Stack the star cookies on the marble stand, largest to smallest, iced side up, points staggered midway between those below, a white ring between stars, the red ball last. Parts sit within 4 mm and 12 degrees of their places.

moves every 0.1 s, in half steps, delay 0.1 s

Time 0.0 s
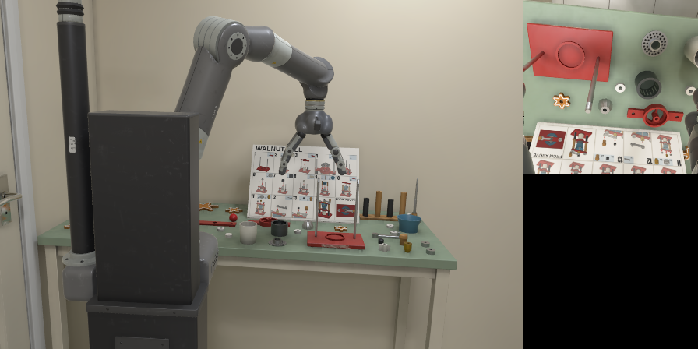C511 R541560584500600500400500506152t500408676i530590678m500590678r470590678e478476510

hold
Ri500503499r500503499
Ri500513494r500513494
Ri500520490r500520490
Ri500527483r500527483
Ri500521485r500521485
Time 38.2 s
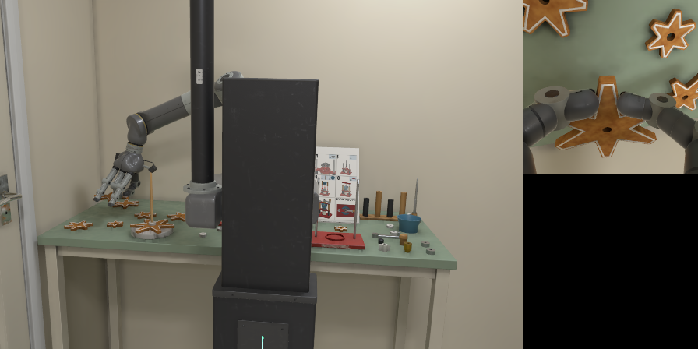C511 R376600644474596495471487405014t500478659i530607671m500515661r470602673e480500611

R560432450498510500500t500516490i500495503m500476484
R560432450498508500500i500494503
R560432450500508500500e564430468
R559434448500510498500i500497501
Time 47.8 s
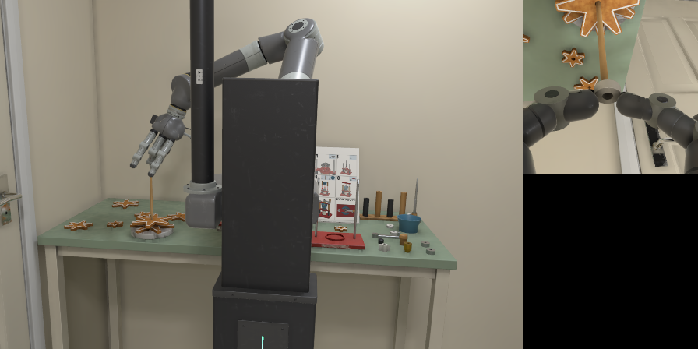C511 R412564606459591492494489401014t500478658i530595676m500515660r470595676e531465592

hold
hold
R502500500
R500502500
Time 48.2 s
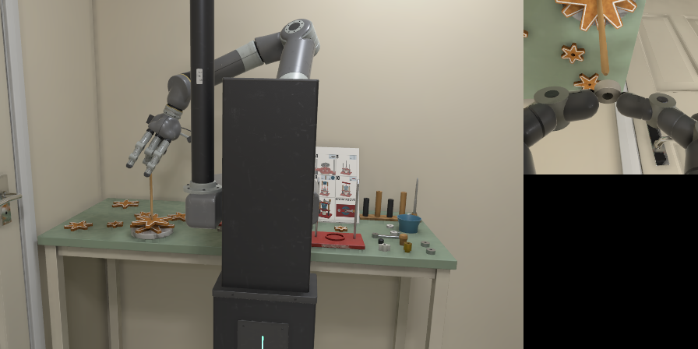C511 R410564606459591493494489401014t500478658i530594677m500515660r470594676e529465593

R500508500504500499500
R500514500506500499500
R500518498
R502518500502500500500
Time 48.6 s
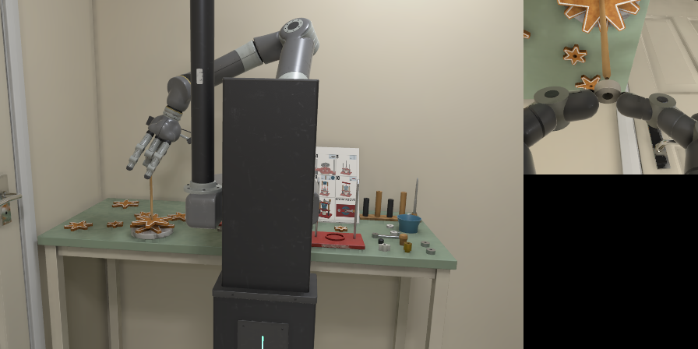C511 R410566606459591495494492401014t500478658i530594677m500515660r470594676e528465592

R502518501
R500520500
R500528500
R500538500
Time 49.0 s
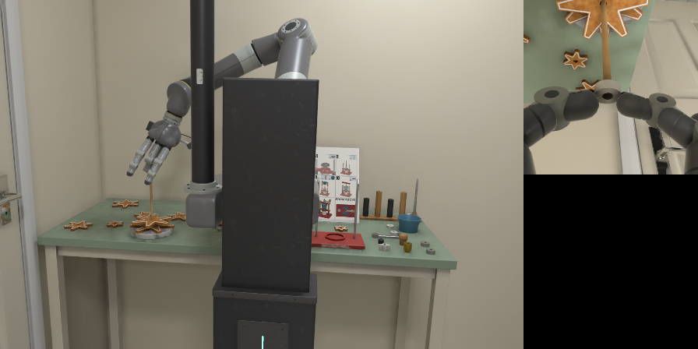C511 R410570606460591495494492400014t500478658i530594677m500515660r470594676e526465593

R500556500
R500570500
R500578500
R502580500
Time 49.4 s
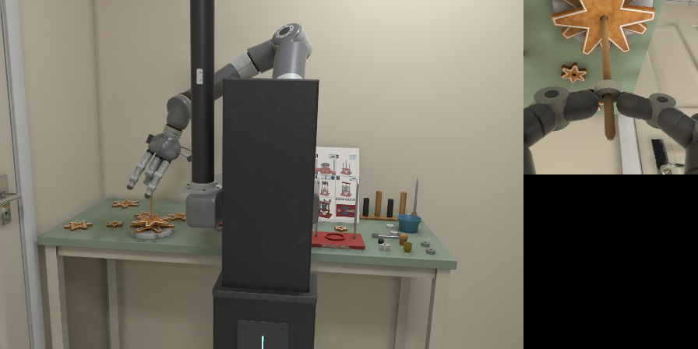C511 R410583606460591495494492400014t500478658i530594677m500515660r470594676e522469597

R502576500
R500570500
R500560500
R502548500
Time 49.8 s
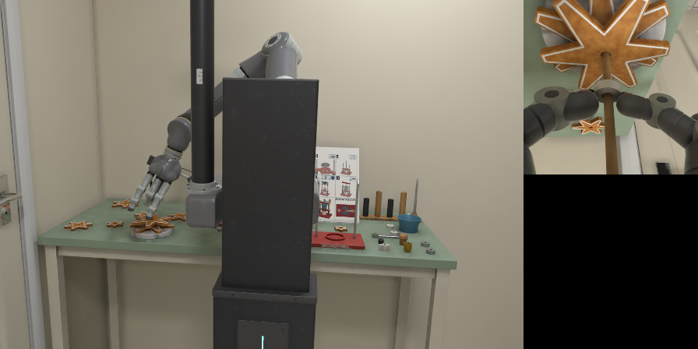C511 R410600606459591495494492400014t500478658i530594677m500515660r470594676e515474602

R501536498
R500524500
R500510500
R500502500
